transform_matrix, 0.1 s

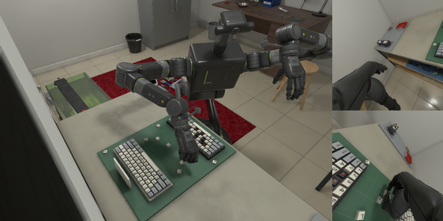R 612 -266 47, 11 -21 -97, 90 44 0, 4, tips 17 33 106, 18 59 108, 7 44 69, -10 41 61, -21 41 55. L 458 172 244, 0 0 -100, -100 0 0, 96, tips 15 12 123, 21 -106 124, 4 -106 125, -13 -107 122, -28 -104 102. Base. Camera 1112 -401 754, -75 9 -65, 13 99 -2
right matrix: -0.432 0.896 0.105 0.612 0.871 0.444 -0.210 -0.266 -0.235 0.001 -0.972 0.047; gripper: 0.004; thumb: 0.017 0.033 0.106; index: 0.018 0.059 0.108; middle: 0.007 0.044 0.069; ring: -0.010 0.041 0.061; little: -0.021 0.041 0.055
left matrix: 0.002 -1.000 0.004 0.458 -1.000 -0.002 -0.001 0.172 0.001 -0.004 -1.000 0.244; gripper: 0.096; thumb: 0.015 0.012 0.123; index: 0.021 -0.106 0.124; middle: 0.004 -0.106 0.125; ring: -0.013 -0.107 0.122; little: -0.028 -0.104 0.102
base: 0.000 0.000 0.000

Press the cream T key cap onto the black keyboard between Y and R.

right matrix: -0.751 0.637 0.172 0.579 0.620 0.771 -0.146 -0.247 -0.226 -0.003 -0.974 0.046; gripper: 0.000; thumb: 0.017 0.035 0.105; index: 0.018 0.056 0.107; little: -0.021 0.040 0.055
left matrix: 0.002 -1.000 0.004 0.458 -1.000 -0.002 0.000 0.172 0.000 -0.004 -1.000 0.243
